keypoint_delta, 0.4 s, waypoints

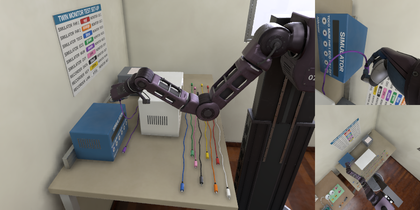R -184 434 824, -20 65 73, -95 6 -31, 4, tips 15 27 90, 16 48 92, 6 38 53, -8 36 46, -18 35 42. Base. Camera 666, -2 49 87, 100 4 0

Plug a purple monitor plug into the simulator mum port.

R500500500496500499504500501t501509495i501491495m500500500r500499500l500500500 B566510519
